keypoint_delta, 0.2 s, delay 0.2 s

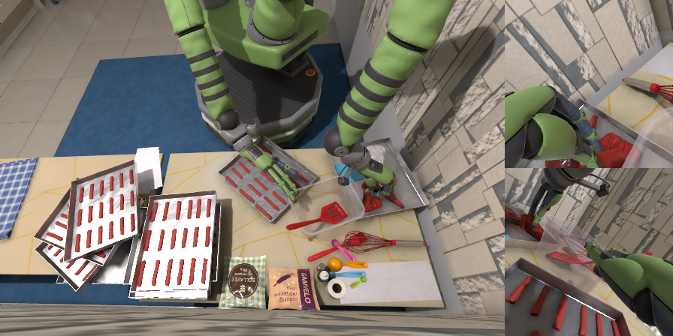R -5 752 368, 24 93 -30, 58 -38 -72, 32, tips 62 122 85, 27 162 112, 4 174 118. L 297 737 316, 13 99 -3, -96 13 25, 4, tips 15 -32 146, 23 -51 144, 6 -51 144. Camera 1117, -8 87 49, 100 9 0

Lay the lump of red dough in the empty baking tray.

R500500500502499497497503503i500500501m500500500 L497523500504500498495501501t500495500i499502499m500503499
